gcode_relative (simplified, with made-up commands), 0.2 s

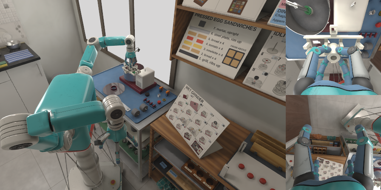R 315 -367 395, 0 0 -100, 0 100 0, 126, tips 0 -73 123, 72 0 123, 0 72 123, -72 0 123. L 376 528 270, 1 -1 -100, 99 -13 1, 23, tips 0 16 122, 16 0 122, 0 -20 123, -22 0 123. Base. Camera 384 -833 1035, 5 78 -63, 100 -7 0

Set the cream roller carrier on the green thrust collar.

T2 G91 G1 X6.8 Y53.5 Z8.3 A0.0 B0.0 C0.0 S8.6
T2 M100 (middle) -1.0 0.0 0.0
T2 M100 (ring) 0.0 -1.0 -0.1
